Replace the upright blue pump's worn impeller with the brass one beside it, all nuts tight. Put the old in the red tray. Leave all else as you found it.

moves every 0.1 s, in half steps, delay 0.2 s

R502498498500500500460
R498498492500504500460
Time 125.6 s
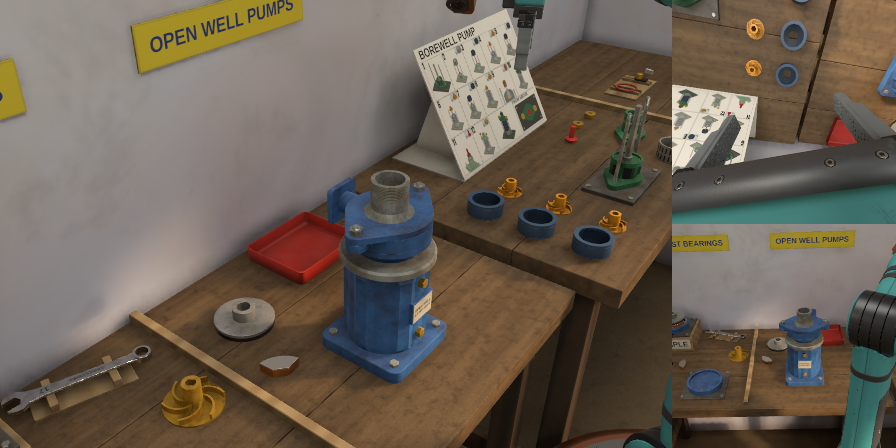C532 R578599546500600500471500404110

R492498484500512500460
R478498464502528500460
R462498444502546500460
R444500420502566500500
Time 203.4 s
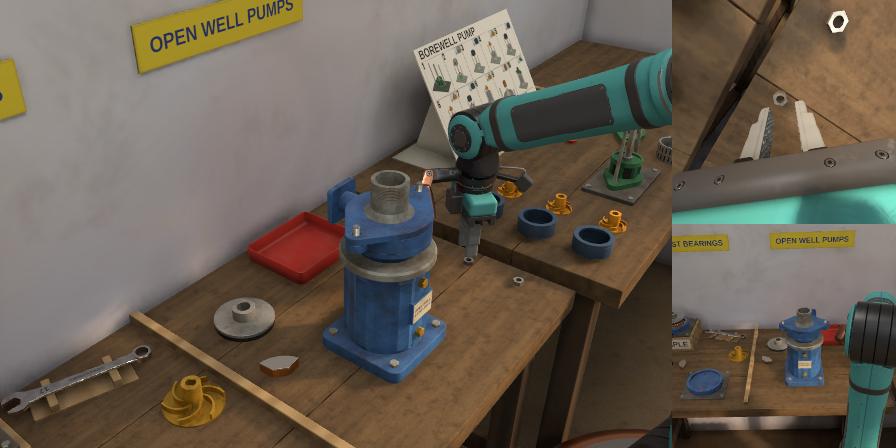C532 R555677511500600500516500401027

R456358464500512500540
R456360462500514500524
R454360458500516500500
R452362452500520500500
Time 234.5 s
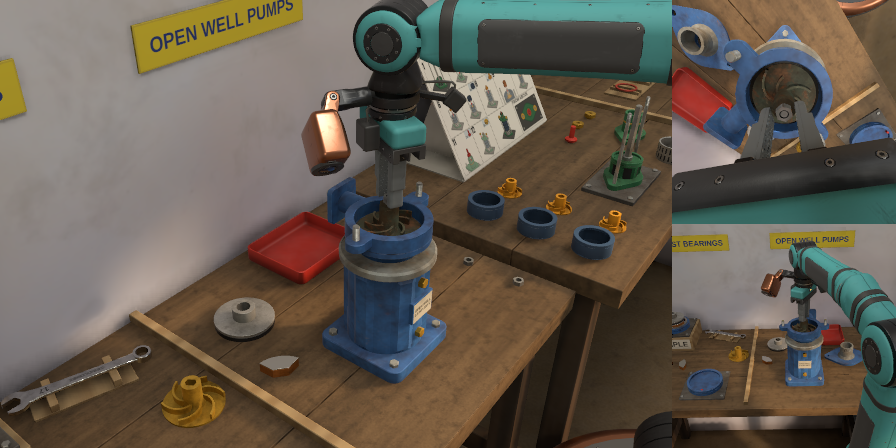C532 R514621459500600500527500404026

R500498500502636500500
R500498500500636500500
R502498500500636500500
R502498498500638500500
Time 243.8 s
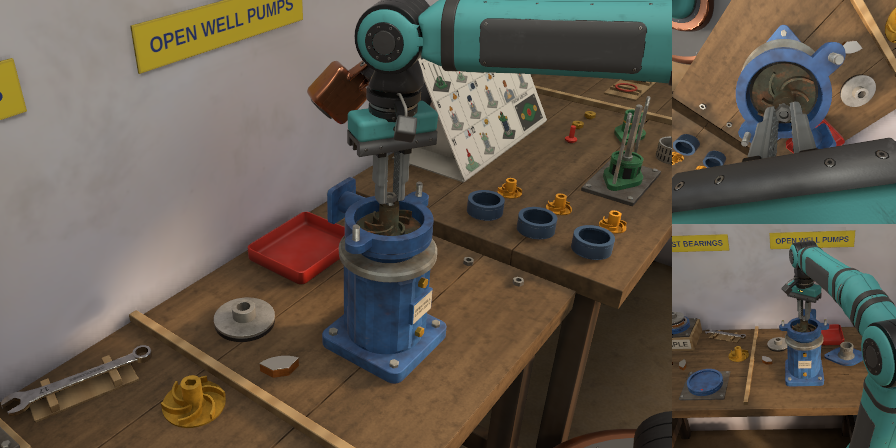C532 R514620459500600500410500457016

R502494498500364500500
R502494498500364500500
R502494498500364500500
R502494498500364498500
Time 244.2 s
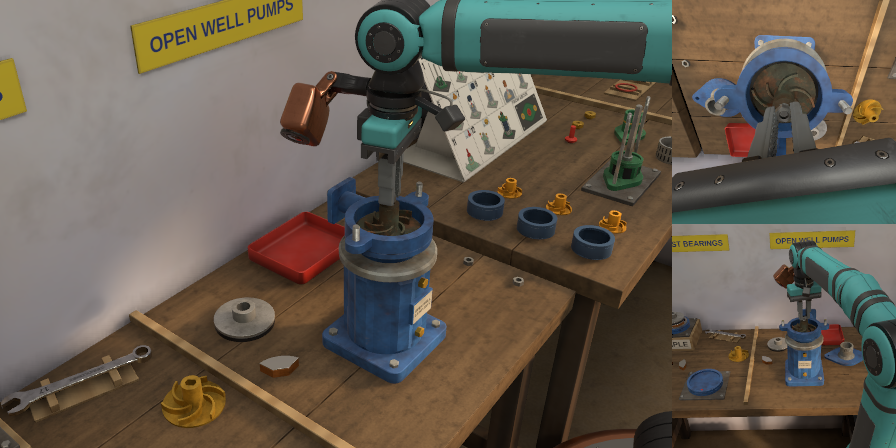C532 R514620459500600500460500408016

R502494500500364498500
R502494500500364500500
R502494500500364500500
R502494498500364500500
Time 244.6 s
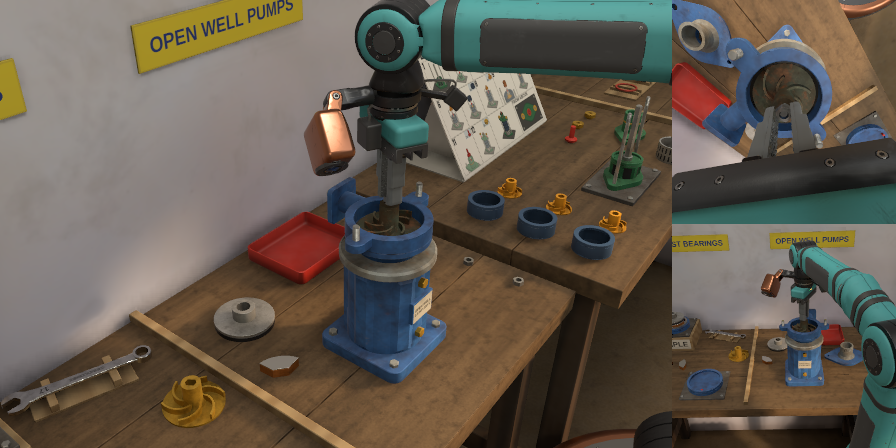C532 R514620459500600500550500413016

R502494498500364500500
R502492500500364500500
R502492500502384500500
R502494500502428500500
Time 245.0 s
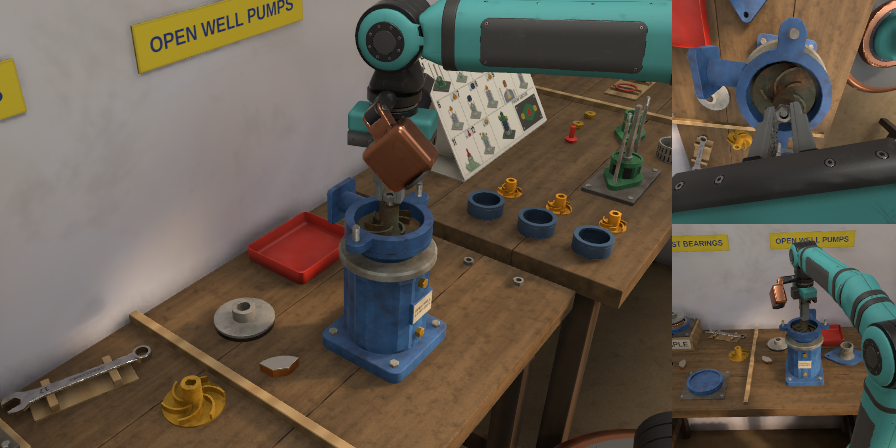C532 R514620459500600500597500478016

R502498498
R500500498500492498500
hold
R502498500
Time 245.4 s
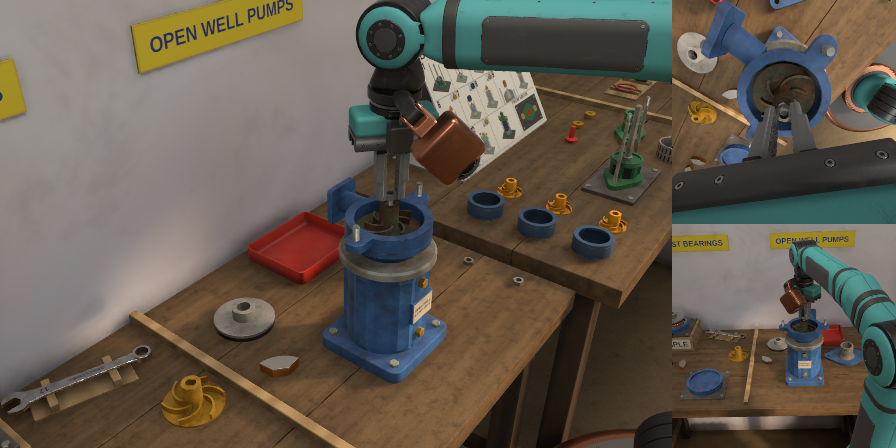C532 R514619459500600500598500519016

hold
R502492500
R502484498
R510476504
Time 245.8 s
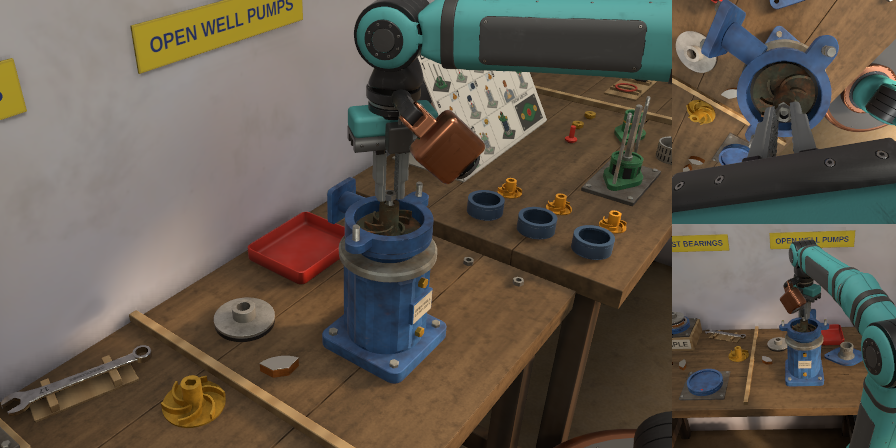C532 R514619459500600500598500520016

R530472518500502500500
R554476538500506500500
R582484558500508500500
R600496572500510500500
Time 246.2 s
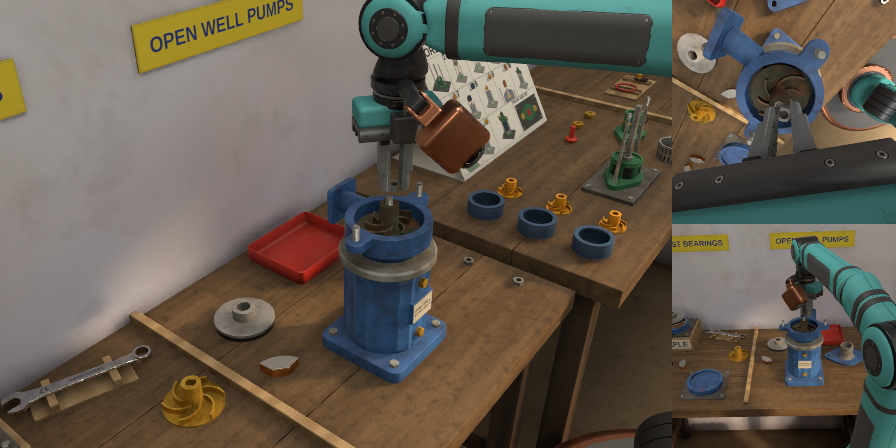C532 R517616461500600500598500519016

R610510581502512500500
R612530583502514500500
R606552581502516498500
R598574576502518498500
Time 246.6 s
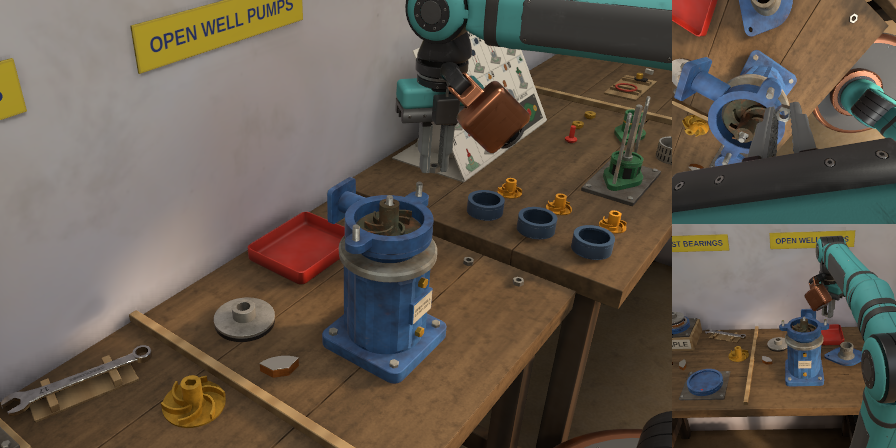C532 R533616474499600499599501513016

R586594570502518498500
R574608564502518498500
R564618556500518498500
R556626550500518500500
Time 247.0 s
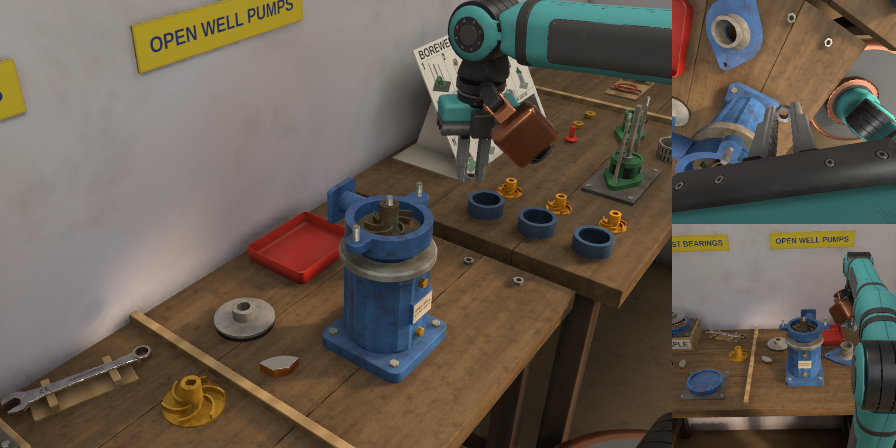C532 R549629487500600500600500503016

R550630546500518500500
R548632542502516500500
R544634540502516498500
R542628536502514500500
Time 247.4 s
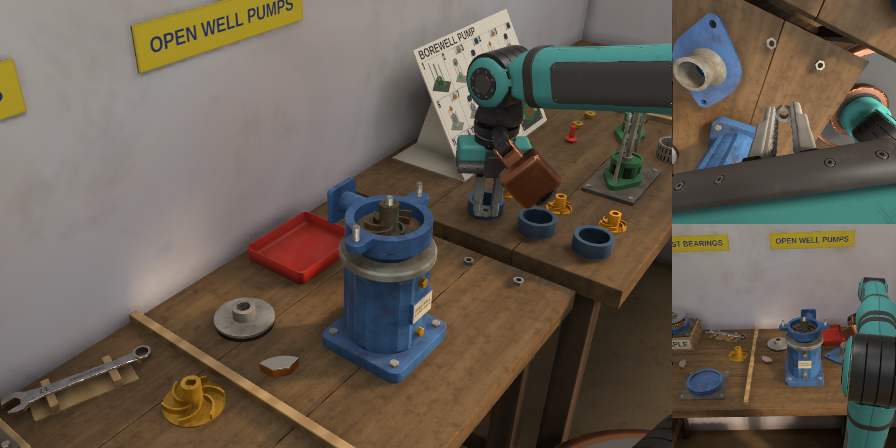C532 R558651496499600499600501492016

R536618532500512500500
R528600524500510500500
R516580514
R510560506
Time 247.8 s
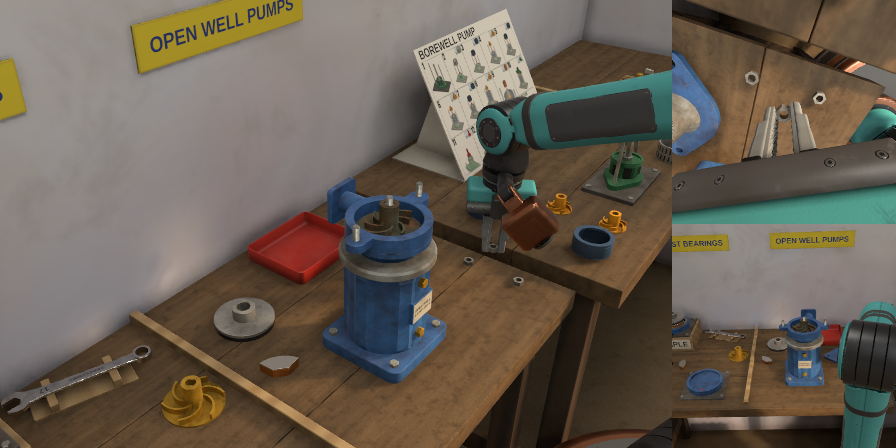C532 R565673503499600500599500484016

R504540500
R502526498
hold
hold
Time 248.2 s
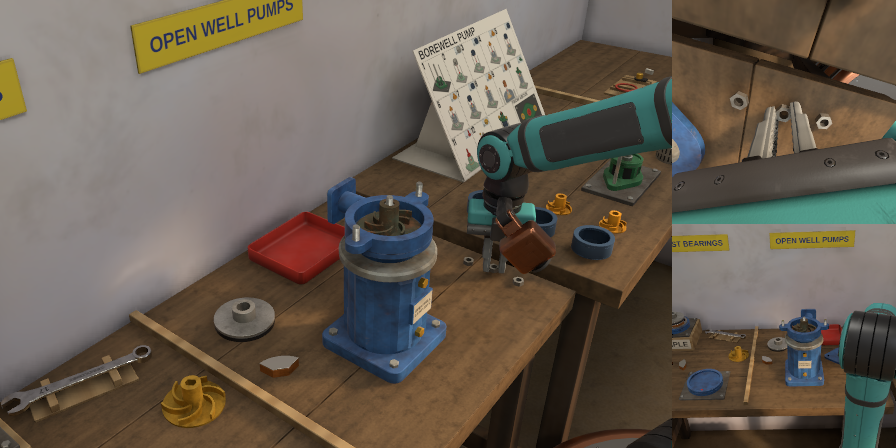C532 R566684504500600500598500482016

hold
hold
R500498498500500500511
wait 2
R502498500
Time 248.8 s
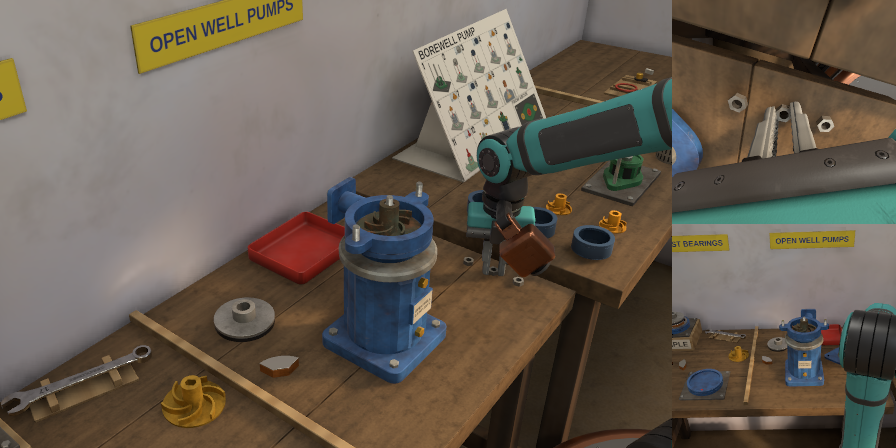C532 R566685504500600500598500482016

hold
R502486500
R500472498
R488442494502494500500
R474416492502486500500
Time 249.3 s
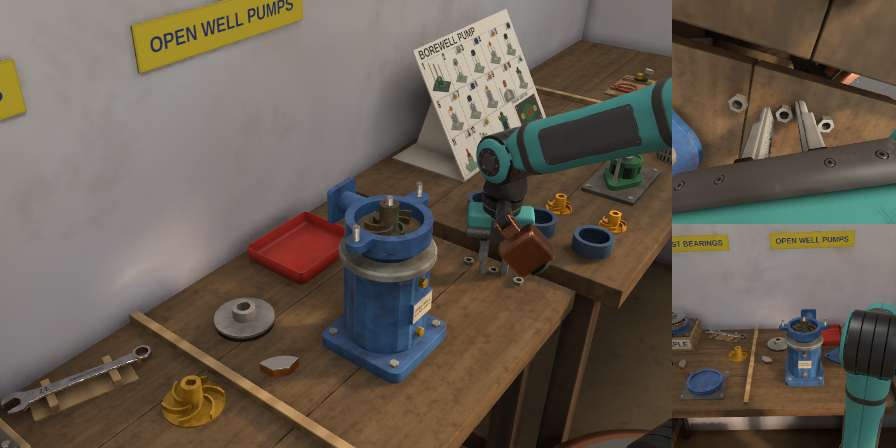C532 R566684504500600500598500482027

R458388488500478500500
R448370484500474500517
R442360482500472500500
R440358480500472500500
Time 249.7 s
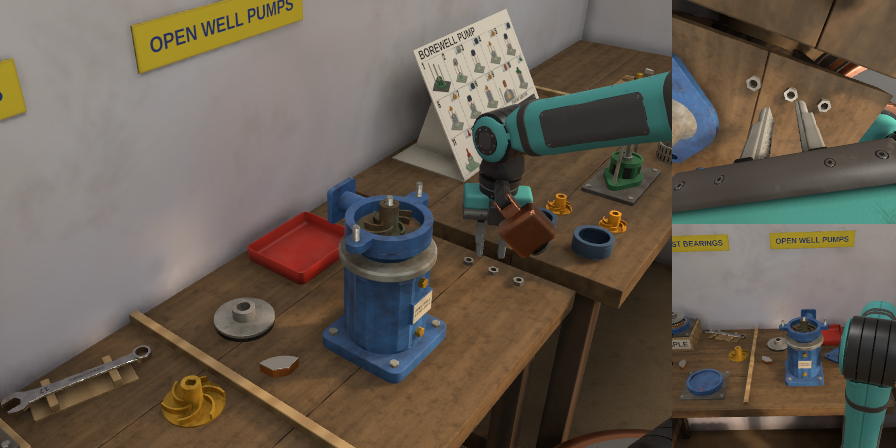C532 R562672503500600500599500489027

R436360476500476500500
R430364468500480500500
R424370454
R420380440498498502500
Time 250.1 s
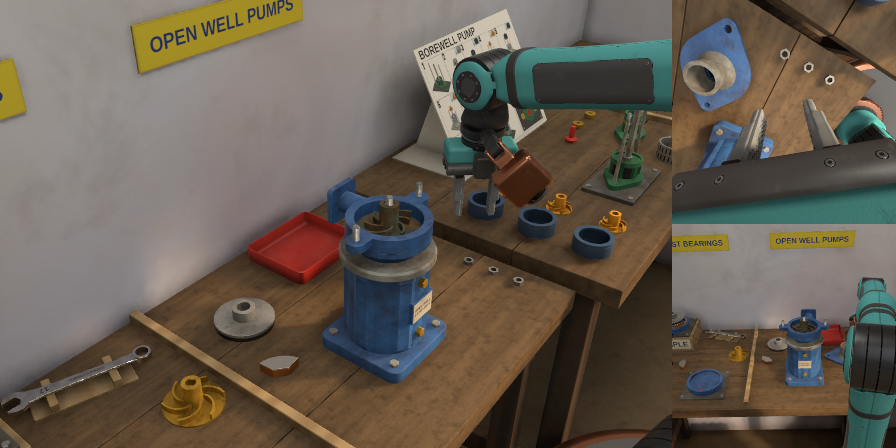C532 R553651500500600500600500504044

R416396424498510502500
R410412410500522502500
R408432396500534502500
R409450386500542502500
